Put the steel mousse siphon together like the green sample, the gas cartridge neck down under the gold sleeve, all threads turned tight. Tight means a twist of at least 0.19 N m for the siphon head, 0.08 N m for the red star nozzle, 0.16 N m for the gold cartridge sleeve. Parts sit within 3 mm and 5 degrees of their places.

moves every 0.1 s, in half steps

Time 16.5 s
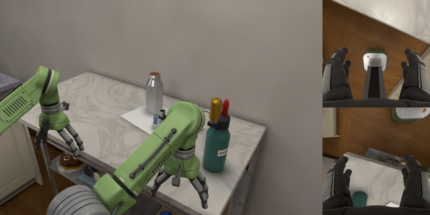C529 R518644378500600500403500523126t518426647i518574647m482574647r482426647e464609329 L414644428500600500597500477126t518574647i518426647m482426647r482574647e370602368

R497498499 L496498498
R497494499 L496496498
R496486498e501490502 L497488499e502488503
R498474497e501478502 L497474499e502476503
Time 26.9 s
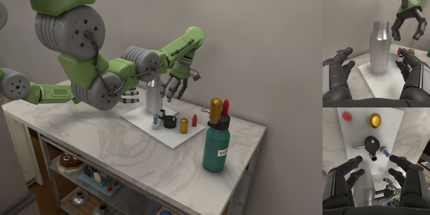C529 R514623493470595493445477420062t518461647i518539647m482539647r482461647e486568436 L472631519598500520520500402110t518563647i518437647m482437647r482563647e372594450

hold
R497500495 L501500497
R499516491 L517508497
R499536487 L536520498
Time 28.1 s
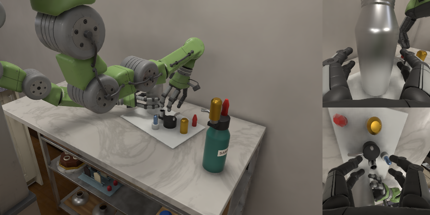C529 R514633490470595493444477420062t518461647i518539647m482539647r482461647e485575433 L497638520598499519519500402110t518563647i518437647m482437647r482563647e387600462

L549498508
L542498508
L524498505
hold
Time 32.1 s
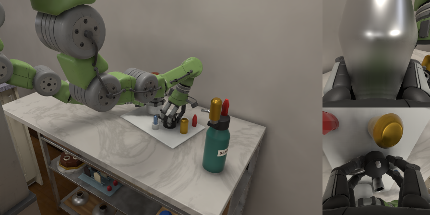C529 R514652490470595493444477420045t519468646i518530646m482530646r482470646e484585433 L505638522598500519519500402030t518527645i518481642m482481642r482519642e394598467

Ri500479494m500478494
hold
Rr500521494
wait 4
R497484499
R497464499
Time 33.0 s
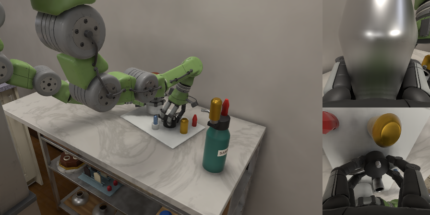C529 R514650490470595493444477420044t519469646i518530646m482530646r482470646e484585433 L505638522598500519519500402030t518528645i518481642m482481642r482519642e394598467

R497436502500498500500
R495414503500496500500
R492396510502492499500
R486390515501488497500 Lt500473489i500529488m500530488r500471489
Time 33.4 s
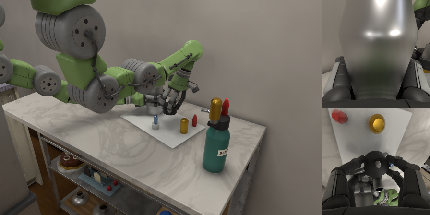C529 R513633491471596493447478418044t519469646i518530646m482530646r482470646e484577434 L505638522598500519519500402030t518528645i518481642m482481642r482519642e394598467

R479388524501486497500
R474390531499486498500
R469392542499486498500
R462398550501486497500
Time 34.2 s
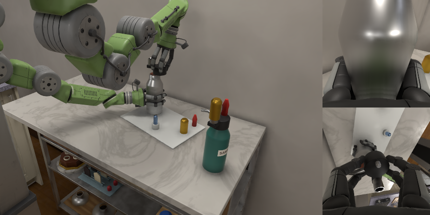C529 R500598513474596487464478409044t519469646i518530646m482530646r482470646e482548450 L505638522598500519519500402030t518527644i518481642m482481642r482519642e394598466

R469500558499494505500
R472514535
R480516514
R492508502502500499500
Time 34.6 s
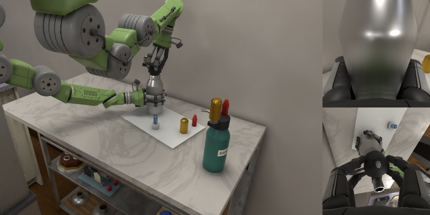C529 R495601520473595486466477409044t519469646i518530646m482530646r482470646e481548458 L505638522598500520520500402030t519527644i518481642m482481642r482519642e393598466

hold
hold
R496504498503500498500
R495510496507500496500
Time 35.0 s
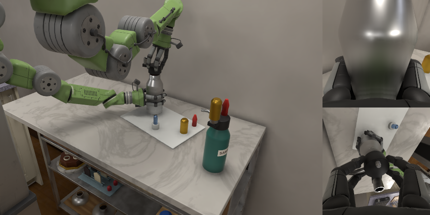C529 R495602520474596487466478408044t519469646i518530646m482530646r482470646e481549458 L505638522598500520520500402030t519527644i518481642m482481642r482519642e393598466

R495514496
R495514496 Lt500472488i500529489
R496514498
R498514497
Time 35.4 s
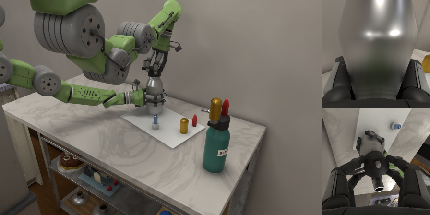C529 R495605520475596489466480408044t519469646i518530646m482530646r482470646e480554457 L505638522598500520520500402030t519527644i518481642m482481642r482519642e394598466

R499508498500508500500
R498502497500516500500
R498502497500522500500
R498502497500526500500
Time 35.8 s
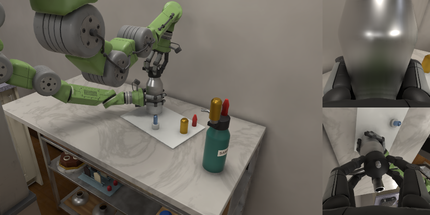C529 R495605520474596492455480413044t519469646i518530646m482530646r482470646e480556456 L505638522598500519519500402030t519527644i518481642m482481642r482519642e394598466

R498500497500528500500e502518492
R498502497500528500500e501512490
R498502497500528500500
R497502495500526500500e500512488
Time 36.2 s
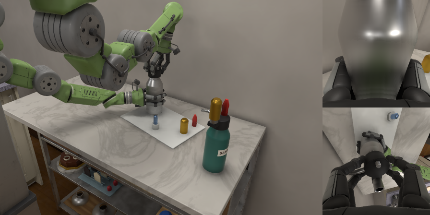C529 R495605520473596497439480423044t519469646i518530646m482530646r482470646e480559454 L505638522598500519519500402030t519527644i518481642m482481642r482519642e394598467

R498502497500524500500
R498502497500520500500
R498500497500512500500
Rt499515496i501480495m501479494r501521494 Lm500529489r500472490
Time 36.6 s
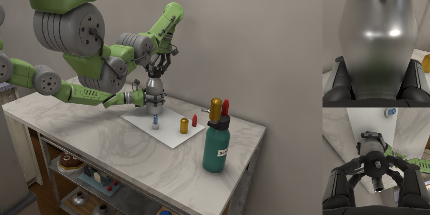C529 R495605520473596500431480430044t519469646i518530646m482530646r482470646e480562452 L505638522598500519519500402030t519527644i518481642m482481642r482519642e394597467

hold
Re500496500 Le504504502
Ri501480495m501479494r501521494
Ri501480495m501479494r501521494
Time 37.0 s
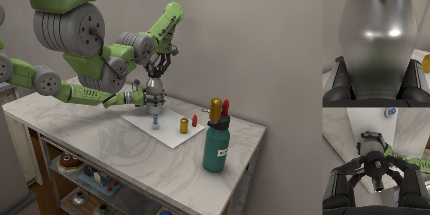C529 R495606520473596500431480431045t519469646i518530646m482530646r482470646e480561452 L505638522598500519519500402030t519527644i518481642m482480642r482519642e394598467

R496502498t499511497i501485496m501484496r501516496
Rt500504499i500495499m500494499r500506499
Rt500499500i500501500m500501500r500499500
Rt500499500i500501500m500501500r500499500
Rt500499500i500502500m500502500r500499500
Rt500498500i500502500m500502500r500498500
Rt500496500i500504500m500504500r500496500 Lt500471487i500529489
Ri500503500m500503500
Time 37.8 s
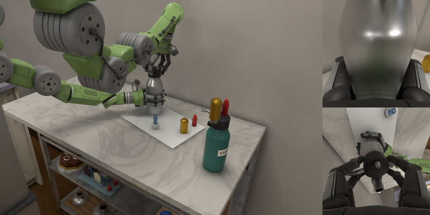C529 R495606520473596500431480431051t519466646i518533646m482533646r482467646e480561451 L505638522598500519519500402030t519527644i518481642m482480642r482519642e394598467

R499498498r500498500
Rt500500501i500502500r500499500
Rm500501500r500499500
hold
R498496497501502497500i500501501m500501501
R496496498501502486500
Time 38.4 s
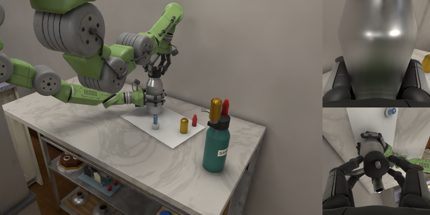C529 R495606520473596500430481431057t519463647i518536646m482536646r482464646e480561451 L505638522598500519519500402030t519527644i518481642m482480642r482519642e394598467

R494498497501500469500
R492498498500500461500
R492500498499500463500
R495498499500500477500
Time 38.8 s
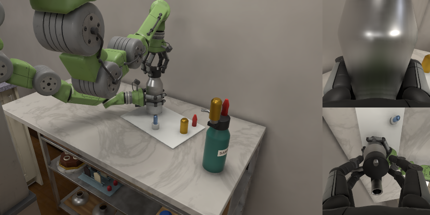C529 R495606520496600501428497431057t519463647i518537647m482537647r482464646e472564450 L505638522598500519519500402030t519527644i518481642m482480642r482519642e394598467

hold
hold
hold
R501500497t499503500i500497500m500497500r500502501
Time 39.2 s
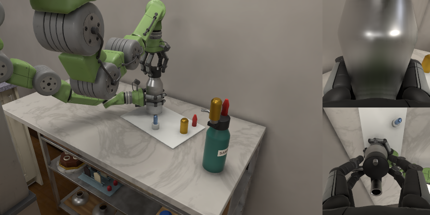C529 R495606520500600501428501431057t519463647i518537647m482537647r482464646e471565449 L505638522598500519519500402030t519527644i518481642m482480642r482519642e394598467

R501500497t499509500i500491500m500491500r500508501
R501500497500502500500t500502499i500497499m500497499r500502500
Rt500508498i500489498m500489498r500511498
R499498498500504500500t500513496i500482495m500482495r500518495
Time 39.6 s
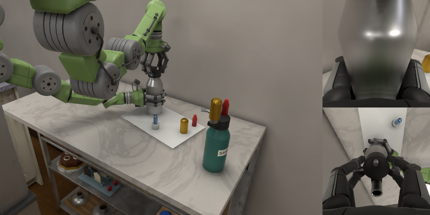C529 R495606520500600501427500432048t518468647i518532646m482532647r482468647e471565449 L505638522598500519519500402030t519527644i518481642m482480642r482519642e394598467

R499498498500508500500t500517496i500476493m500476493r500524493
R498498497500520500500
R498496497500534500500m500477493
R498496497500554500500
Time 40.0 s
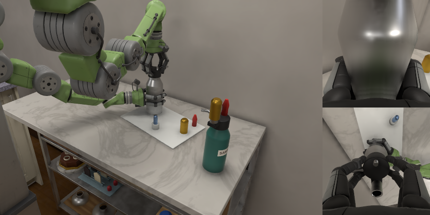C529 R495606520500600500418500442043t519471646i518529646m482530646r482470646e471566450 L505638522598500519519500402030t519527644i518481642m482480642r482519642e394598466

R499498498500570500500
R499498498500588500500
R498498497500602500500
R498498497500606500500
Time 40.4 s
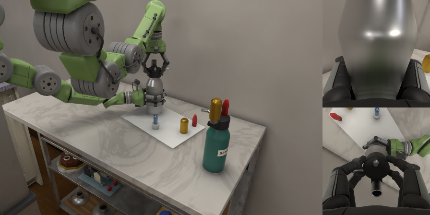C529 R495606520500600500400500499042t519471646i518529646m482530646r482470646e471569451 L505638522598500519519500402030t519527644i518481642m482480642r482519642e394598467

R499498498500608500500
R499498498500608500500
R498496497501608502500
R498496497501608502500
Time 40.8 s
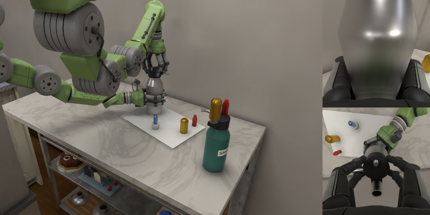C529 R495607520500600500428500569042t519471646i518529646m482530646r482470646e472572452 L505638522598500519519500402030t519527644i518481642m482480642r482519642e394598467

R500496496500608500500 Lt500471486i501528490m501529489r501472490
R501496497500608500500
R499496498502608499500
R498496497502610499500
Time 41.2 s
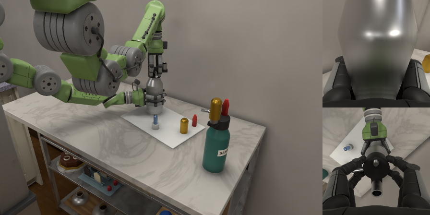C529 R495607520500600500496500600042t519471646i518529646m482530646r482470646e472572452 L505638522598500519519500402030t519527644i518481643m482480642r482519642e394598467

R498496497500610500500
R500496496501608502500
R501496497503606501500
R499496498502592499500
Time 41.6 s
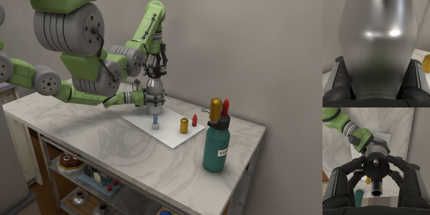C529 R495607520500600500567500574043t519471646i518529646m482530646r482470646e472572452 L505638522598500519519500402030t519527644i518481643m482480642r482519642e394598467

R498496497500576500500
R498496497500552500500
R500496496500534500500
R500496496500516500500
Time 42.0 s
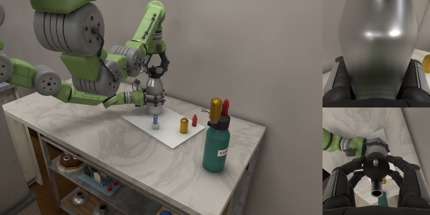C529 R495607520500600500591500541042t519471646i518529646m482530646r482470646e472572452 L505638522598500519519500402030t519527644i518481643m482480642r482519642e394598467

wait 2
Rt500511497i500483496m500483496r500517496 L496496498
Rt500504499i500494499m500494499r500506499
Rt500499500i500501500m500501500r500499500
R498492497t500499500i500501500m500501500r500499500
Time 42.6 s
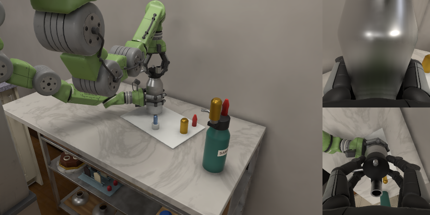C529 R495607520500600500592500539045t519469646i518530646m482530646r482469646e472572452 L505638522598500519519500402030t519527644i518481643m482480642r482519643e393598466

R498472497t500499500i500502500m500502500r500499500
R498448497502498499500t500498500i500502500m500502500r500499500
R498436497502488499500t500496500i500505500m500505500r500496500
R497440495500476500500t500495500r500495500
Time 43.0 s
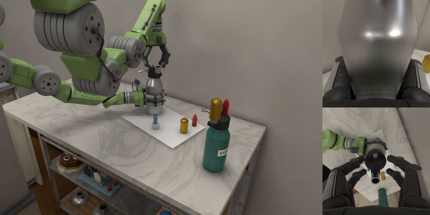C529 R495597520500600501590499544053t519465646i518534646m482534646r482466646e472564451 L505638522598500519519500402030t519527644i518481643m482480642r482519643e393598466

R495454496498454501500r500496500e499436498 L499496498
R496470498500432500500t499499500m500502500e499440494
R499486498500410500500e499458494
R498494497500394500500e499476498 Li501529489m501529489r501472490
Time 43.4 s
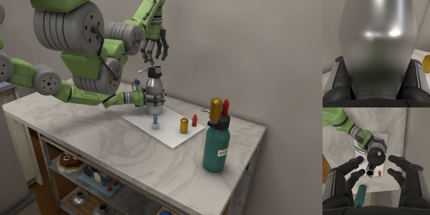C529 R495592520500600500555500583057t518463646i518536646m482536646r482463646e471553450 L505638522598500519519500402030t519527644i518481643m482480642r482519643e394597467

R498496497500388500500 L498496497500502500500
R499498498500386500500e500494500 L498496497500504500500i501529489m501529489r501472490
R499500498499386498500e502502503 L498496497500506500500i501529490m501529489r501472490
R498498497501384497500 L498496497500510500500i501529490m501529489r501472490
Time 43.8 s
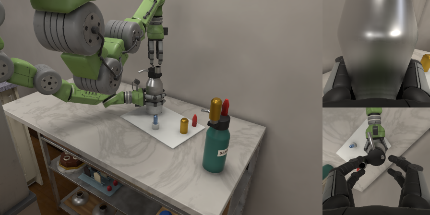C529 R495592520500600500477500597057t518463646i518536646m482537646r482463646e471551450 L505638522599501516516500401030t519527644i518481643m482480642r482519643e394597467

R498498497500386500500e502498503 L500496496501512497500i501529489m501529489r501472490
R498498497500386500500e503500505 L500496496501514497500i501529489m501529489r501472490
R499498498500384500500 L500496496500516500500i501529489m501529489r501472490
R499496498500384500500 L499496494500518500500i501529489m501529489r501472490
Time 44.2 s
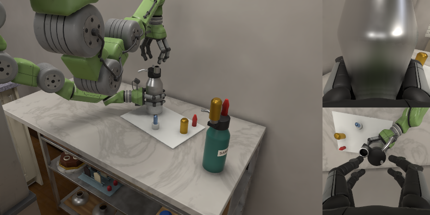C529 R495592520500600500413500549057t518463646i518536646m482537646r482463646e471550449 L505638521600500506506500400030t519527644i518481643m482480642r482519643e395597471

R498500497500386500500 L499496494502520499500t499471487i501529489m501529489r501472490
R496498498500386500500 L499496494502520499500i501529489m501529489r501472490
R496498498499386498500e501486502 L497496495500520500500i501529489m501529489r501472490e515498530
R498498497499386498500 L497496495500518500500i501529489m501529489r501472490
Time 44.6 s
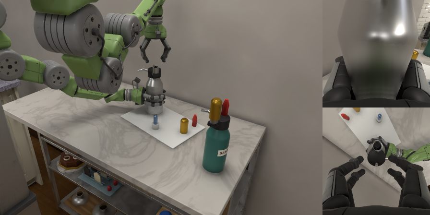C529 R495591520500600500402500480057t518463646i518536646m482537646r482463646e471546448 L505638519600500494494500400030t518527644i518481643m482480642r482519643e398596476

R498500497500384500500 L497496495500518500500i501529489m501529489r501472490
R498498497500386500500 L497496495500516500500i501529489m501529489r501472490e514496529
R498498497500386500500 L497496495500514500500i501529489m501529489r501472490
R496498498500386500500 L497496495503512501500i501529489m501529489r501472490
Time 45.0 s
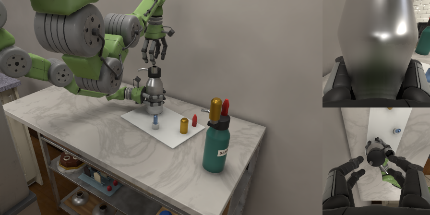C529 R495592520500600500457500410057t518463646i518536646m482537646r482463646e470546448 L505638518598500482482499402030t518527644i518481643m482480642r482519643e400595481

R496498498500384500500 L495496496502508499500i501529489m501529489r501472490e507500517
R498498497502384499500e502500503 L496496498500506500500i501529489m501529489r501472490e503506510
R498498497502384499500
R498498497500386500500
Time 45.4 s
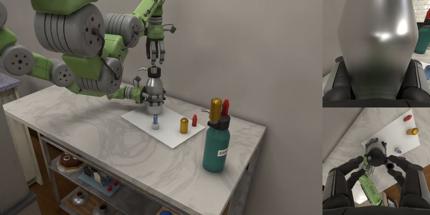C529 R495592520500600500538500407057t518463646i518536646m482537646r482463646e470546448 L505638518598500478478500402030t518527644i518481643m482480642r482519643e401596482

R498498497500386500500
R498498497500386500500
R498502497500392500500
R498506497500400500500
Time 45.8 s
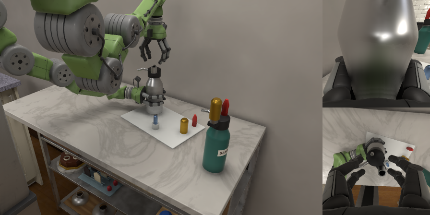C529 R495592520500600500592500461057t518463646i518536646m482537646r482463646e470546448 L505638518598500478478500402030t518527644i518481643m482480642r482519643e401596482

R498516497500418500500
R498526497500440500500
R498538497500464500500
R498546497502484499500
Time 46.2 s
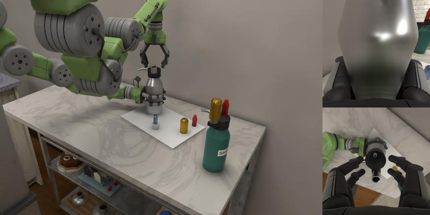C529 R495598520500600500600500499057t518463646i518536646m482537646r482463646e470549448 L505638518598500478478500402030t518527644i518481643m482480642r482519643e401596482

R498550497
R498546497500498500500
R499528498
hold
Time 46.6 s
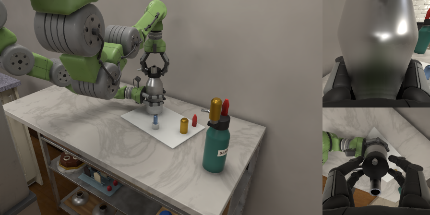C529 R495606520500600500600500500057t518463646i518536646m482537646r482463646e470555447 L505638518598500478478500402030t518527644i518481643m482480642r482519643e401596482

hold
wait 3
R496500498500504500500t500505500i500495500m500495500r500505500 L498498497
R495500499t500511500i500489500m500489500r500511500
R495500499500504500500t500503500i500496500m500496500r500505500e501512506
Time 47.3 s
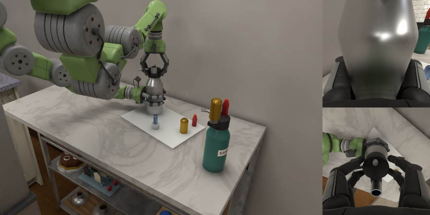C529 R495607520500600500600500498048t518468646i518532646m482532646r482467646e470555447 L505638518598500478478500402030t518527644i518481643m482480642r482519643e401596482

R496498498t500507499i500489498m500489498r500511498e501514506
R498498497500504500500t500512497i500481495m500481495r500518495e502506503
R496498498500508500500t500516495i500477493m500477493r500522493e502496503
R496498498500520500500r500521494
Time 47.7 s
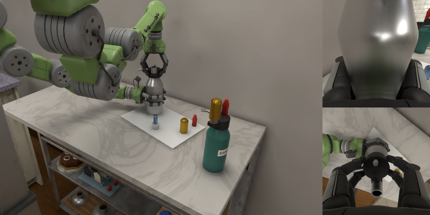C529 R495607520500600500600500495043t518470646i518530646m482530646r482470646e470556448 L505638518598500478478500402030t518527644i518481643m482480642r482519643e401596482

R496496498502534499500t500514496m500479494
R498496497502554499500
R498496497500570500500 L497498499500498500500
R498496497500588500500 L497498499500494500500
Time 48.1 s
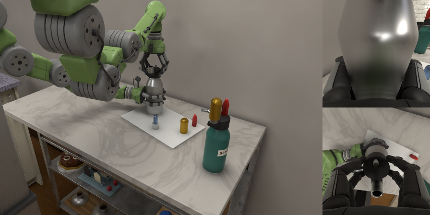C529 R495607520500600500594500467043t518470646i518530646m482530646r482471646e470559448 L505638518598500478478500402030t518527644i518481642m482480642r482519643e401596482

R499498498500602500500 L497498499500492500500
R498498497500608500500 L497496499500492500500
R498496497500608500500 L497496499500490500500
R498496497500610500500 L498496501500488500500
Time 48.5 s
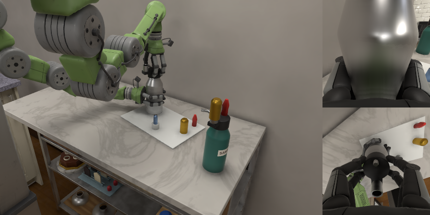C529 R495607520500600500540500409043t518471646i518530646m482530646r482471646e470563449 L505638519599500485485500401030t518527644i518481642m482480642r482519643e399598479

R498496497500610500500 L500496500500486500500
R498496497500610500500 L500496500499486498500
R498498497500608500500e503508510 L498496501499484498500
R498498497500608500500e504500507 L498498501500484500500
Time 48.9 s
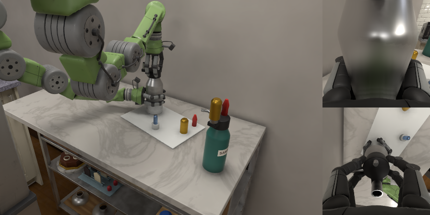C529 R495607520500600500464501407043t518471646i518530646m482529646r482471646e471567450 L505638520600500494494500400030t518527644i518481642m482480642r482519643e396600474

R497498495500608500500 L498498501500484500500
R497498495500608500500 L497498499500484500500
R496498498501610502500 L497498499500484500500
R496496498499610503500 L498496501500486500500
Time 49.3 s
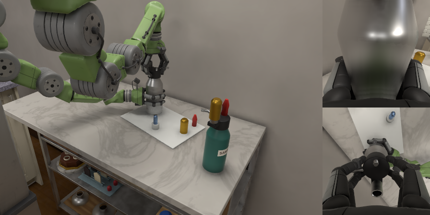C529 R495607520501600501409501459043t518470646i518529646m482529646r482471646e471570450 L505638521600500506506500400030t518527644i518481642m482480642r482519643e394601469

R498496497499608503500 L498496501500486500500
R499498498500608500500 L498498501500488500500
R498496497500610500500 L498498501500488500500
R498496497501610502500 L497496499502490499500
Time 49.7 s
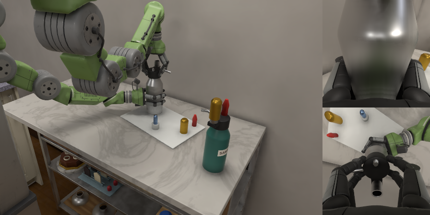C529 R495608520501600500406501535043t518470646i518530646m482529646r482471646e471573452 L505638522599500514514500401030t518527644i518481642m482480642r482519643e392602466

R498498497501608502500 L499498498502492499500
R498496497501608502500 L499496498500494500500
R496498498501608502500
R498498497501610502500
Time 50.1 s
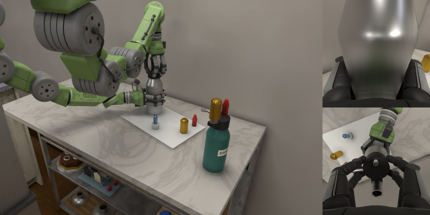C529 R495608520500600500458500591043t518470646i518529646m482529646r482471646e471573452 L505638522598500518518500402030t518527644i518481642m482480642r482519643e391603465

R498496497500610500500
R498496497500610500500 L499496498502498499500
R496496498503608501500
R498496497503608501500
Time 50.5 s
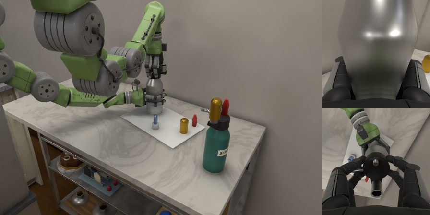C529 R495608520500600500534500594043t518470646i518529646m482529646r482471646e471573452 L505638522598500519519500402030t518527644i518481642m482480642r482519643e391603465

R498496497500606500500 L498498497500500500500
R498496497500594500500
R498496497500576500500
R498496497501554502500
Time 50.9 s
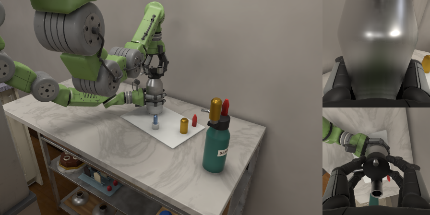C529 R495608520500600500582500558043t518470646i518530646m482529646r482471646e471573452 L505638522598500519519500402030t518527644i518481642m482480642r482519643e391603465

R498496497501534502500
R496496498502516499500
hold
R496496498500500500500
